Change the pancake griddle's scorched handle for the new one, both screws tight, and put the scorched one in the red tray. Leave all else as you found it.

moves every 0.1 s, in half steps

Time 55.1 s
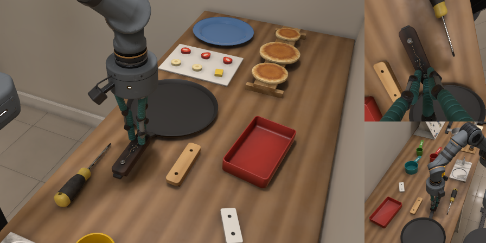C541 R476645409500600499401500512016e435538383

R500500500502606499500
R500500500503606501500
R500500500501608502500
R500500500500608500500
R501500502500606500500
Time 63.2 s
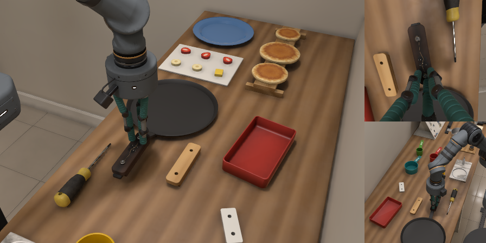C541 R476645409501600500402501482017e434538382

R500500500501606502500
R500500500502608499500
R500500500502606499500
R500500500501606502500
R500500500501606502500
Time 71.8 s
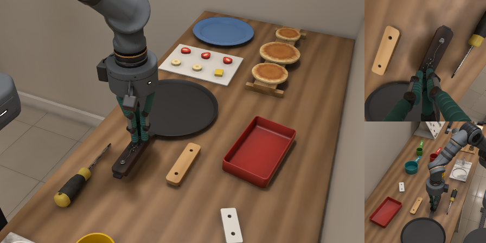C541 R477645409501600500429500429010e435537383

hold
R499500498500490500496
R499500498500458500500
R499500498498426501500
R499500498498412501500
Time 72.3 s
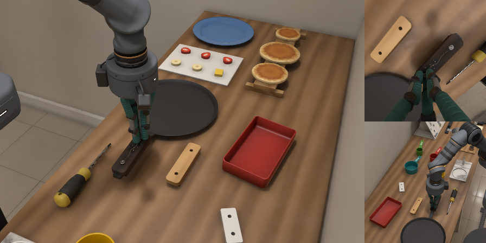C541 R477645409500600500461500408009e435537383

R499500498500418500500
R499500498500452500500
hold
R499500498498498501500
hold
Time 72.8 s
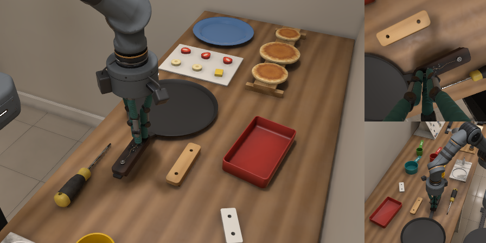C541 R477645409500600500490500400009e435537383

R499500498500500500500
hold
hold
R499496498
R499492498
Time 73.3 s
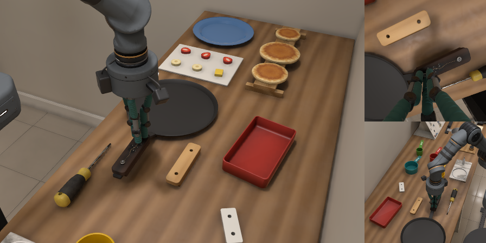C541 R477644409500600500490500400009e435536383

R499494498500502500504
hold
R501500502500500500500
hold
hold
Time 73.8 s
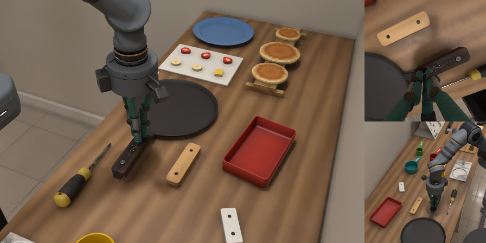C541 R477644409500600500490500401009e435536383

hold
hold
hold
R501502502
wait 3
R500482500
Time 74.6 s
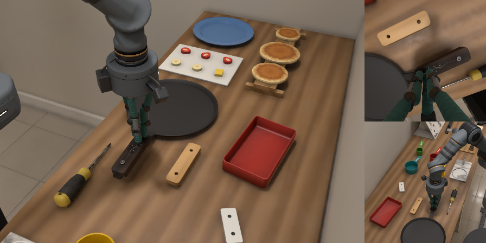C541 R477644409500600500490500401010e435536383

R502464499500504500500
R513464499500530500500
R526476501500560500500
R539490500500584500500
R547498499501598502500
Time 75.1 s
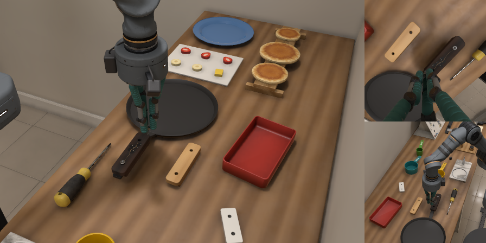C541 R483637409500600500444500417009e436535382

R549500498500606500500e533522507
R549500498500606500500e529524504
R547500499500606500500e529524504
R549500498502606499500
R549500498501606497500
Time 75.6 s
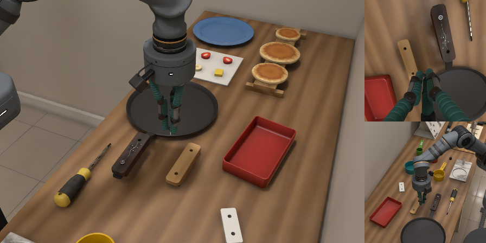C541 R496637409499600500400499503009e446541384

R547500499499606498500
R545502500500606500500
R542508499500602500500
R529522497499590498500
R514536499501576497500
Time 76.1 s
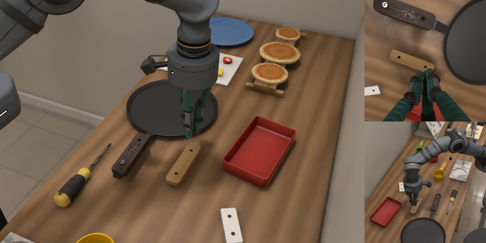C541 R506640408499600499442500582010e454547387

R503538501501560497500
R500532500502546499500
R500518500502526499500
hold
hold
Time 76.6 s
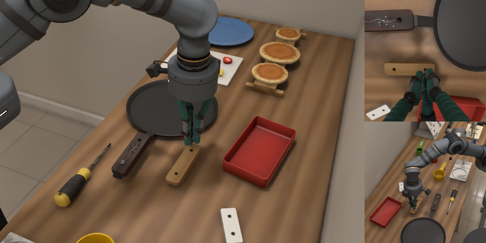C541 R506646408500600500468500595010e456550386

hold
R500510500e499510498
R502518499e504514500
R502518499e504512500
R502512499e504506500
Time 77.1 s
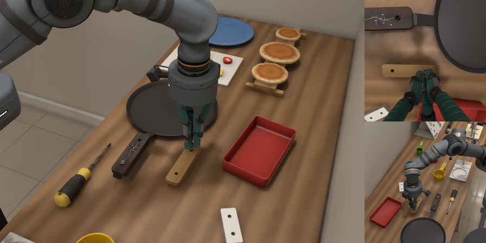C541 R507649408500600500467500594009e456552386

R500508500e502508499
R500508500e499508498
Re503502501
hold
hold
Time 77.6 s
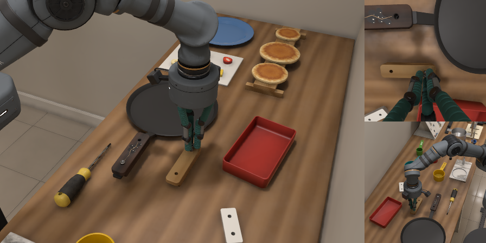C541 R507650408500600500467500594009e457553386

hold
R497506499
R500512500
R500514500
R500512500
R500508500
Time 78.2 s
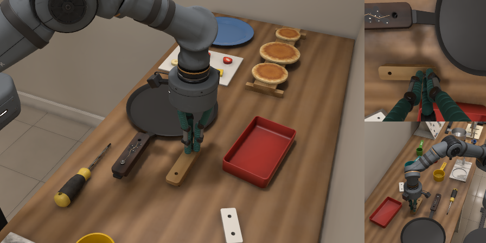C541 R507653408500600500467500594009e457554387

hold
hold
hold
R500500500498500501510
hold
R500500500500500500500
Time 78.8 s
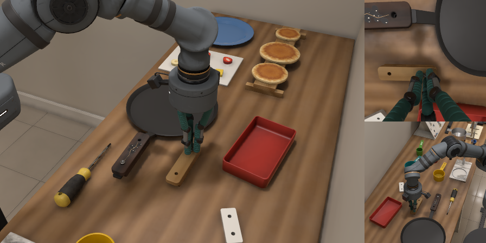C541 R507653408500600500467500594009e457554387

hold
hold
hold
hold
hold
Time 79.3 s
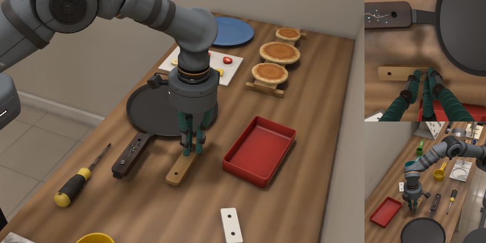C541 R507653408500600500467500594020e457554387

R500486500500506500500
R500462500500516500500
R495444498500534500500
R484436493500558500500
R472450487500580500500
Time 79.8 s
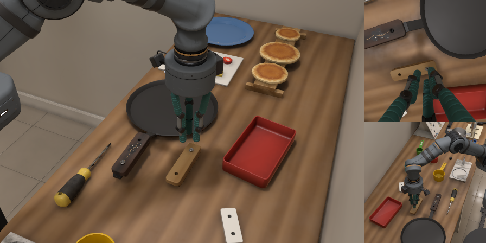C541 R505641407501600500501500600020e454548385

R457476482501596502500
R448496477501606502500
R448500475501608502500e455488472
R448500475501608502500e456486474
R448500475501610502500e456484476
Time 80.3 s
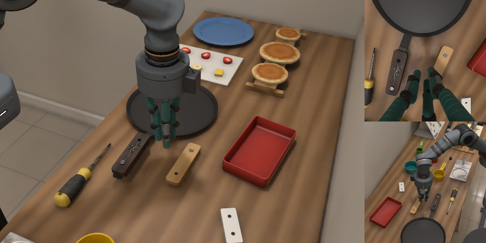C541 R491639401500600500584500554020e442542379

R448500477501610502500
R448500477501610502500
R446500478501610502500
R448500477500608500500
R448502477500608500500
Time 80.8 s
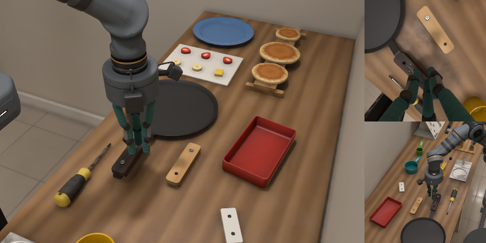C541 R477639394501600500590499456020e430538373

R451502478501610502500
R461502483503600501500
R479506491501582502500
R490508495501568502500e489516498
R497508497501556502500e480538499
